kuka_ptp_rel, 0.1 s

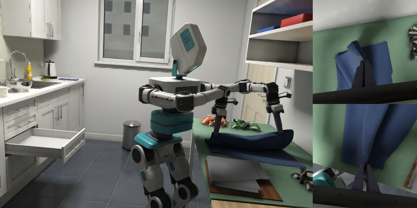R joints 92 6 -83 97 -79 90 -136, 337 76 910, -14 12 -98, 74 -65 -18, 8. L joints 103 42 -93 80 79 -91 80, 606 316 955, 28 21 -94, 68 -73 4, 2. Torso joints 285. Base. Camera 1149 -1155 1353, -73 66 -20, 66 75 7

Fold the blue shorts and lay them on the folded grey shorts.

R: PTP_REL {A1 -0.76, A2 0.89, A3 -0.09, A4 -0.24, A5 -0.12, A6 -0.37, A7 -1.20}
R: GRIP(4.3)
L: PTP_REL {A1 -1.01, A2 -1.26, A3 -0.11, A4 -1.36, A5 -0.51, A6 0.89, A7 0.12}
L: GRIP(0.6)
